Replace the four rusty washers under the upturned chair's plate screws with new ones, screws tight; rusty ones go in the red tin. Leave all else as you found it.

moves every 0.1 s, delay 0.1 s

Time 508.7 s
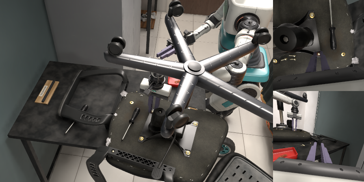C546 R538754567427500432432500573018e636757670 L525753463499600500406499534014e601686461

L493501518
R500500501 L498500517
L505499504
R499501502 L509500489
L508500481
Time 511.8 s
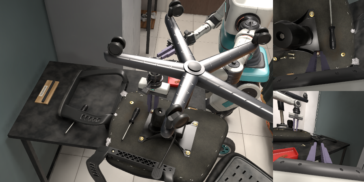C546 R538754566427500432432500573018e636757670 L525753466501600498405502532015e599686462

R500501502 L509499489
R500501501 L508500480
L503500483
R501499498 L496500496
R501499498 L491501511
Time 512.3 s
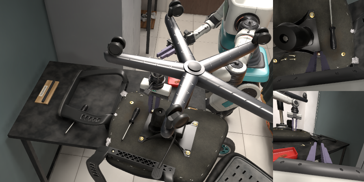C546 R537754568427500432432500573018e636757670 L525753463498600501406498534015e602686461

L493501518
R499501501 L498500517
L505499505
R499501502 L510499489
R500500501 L508500481
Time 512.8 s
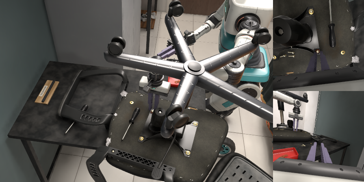C546 R538754567427500432432500573018e636757670 L526753466500600499406500533014e602686461

L503501483
R501499499 L496501496
R501500498 L491501510
R500500499 L493501517
L497500517
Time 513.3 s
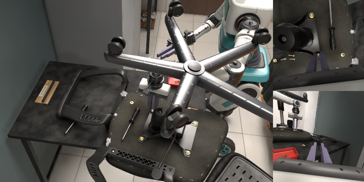C546 R538754566427500432432500573018e636757670 L525753465500600499406501533015e600686462

L505500504
R499500502 L510500489
R500500501 L508500481
L503500483
L496500496
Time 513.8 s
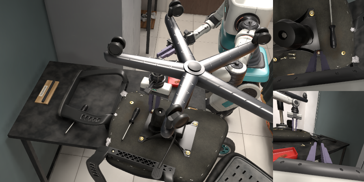C546 R537754568427500432432500573018e636756670 L526753464498600501406498534015e602686461

R501499498 L491500511
R500500499 L493500518
L498500517
L505500504
R499500502 L510500489
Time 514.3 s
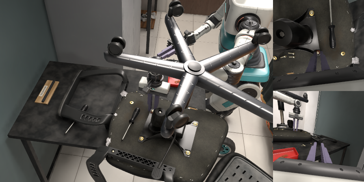C546 R538754567427500432432500573018e636757670 L526753467501600499406501533014e601687461

R500500501 L508500480
R501500499 L503501482
L496501496
L491501511
R500500499 L493501518
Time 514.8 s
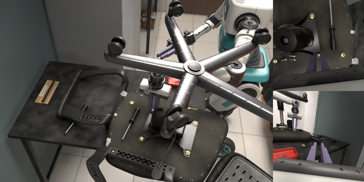C546 R538754567427500432432500573018e636757670 L525753464499600500406499533014e600687462

R499500500 L498499517
L505499503
R499500502 L509500488
R500500501 L508500481
R501500499 L504500483
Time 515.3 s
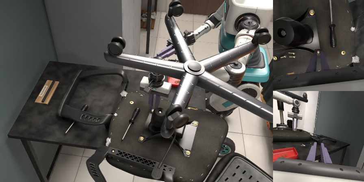C546 R537754567427500432432500573018e636756670 L526753465498600500406499534015e602687461

L496500497
R501499499e499500499 L491501511e486497507
Re500501499 L493501518
L497499516
L505499504
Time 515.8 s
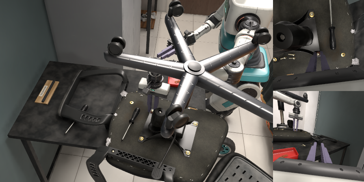C546 R538754566427500432432499573018e636757670 L525753466501600499405501532015e600686462

R499501502 L509499490
L504499489
R500500499 L498500494
L497501497
hold
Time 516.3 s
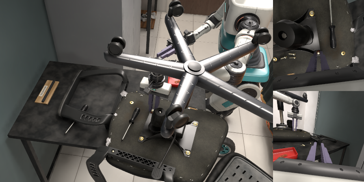C546 R538754567427500432432500573018e636757670 L526753465499600500406499534014e601686461

hold
hold
L499498500
L498497500
L493497500
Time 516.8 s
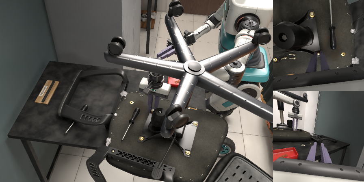C546 R538754567427500432432500573018e636757670 L525752465500600500406500533014e601686461

L490499502
L492499509
L496499513501500502500
L505499504
R500500502 L510499491
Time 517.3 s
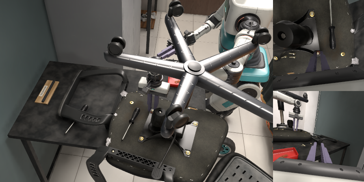C546 R538754567427500432432500573018e636757670 L526752466500600499406501533014e600686462

R500500500 L508499480
L502500479
L495501493
R501499499 L491501511
L493501520
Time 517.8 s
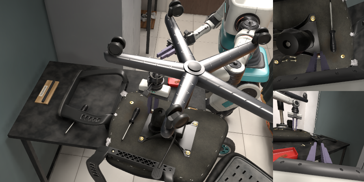C546 R538754567427500432432500573018e636757670 L524752462499600501406499533014e601686461

R500500501 L498500520
L505500506
R499501502 L510500490
R499500501500501500500 L507500480
R500500499 L502500480
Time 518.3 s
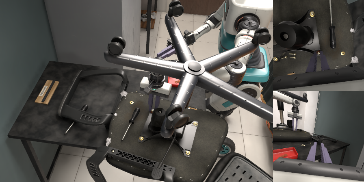C546 R537754568426500433433500574018e636757670 L526752464498600501406498534015e602686461

R501500498500500500500 L495500494
L491501510
L493501520
L498500520
L505499506
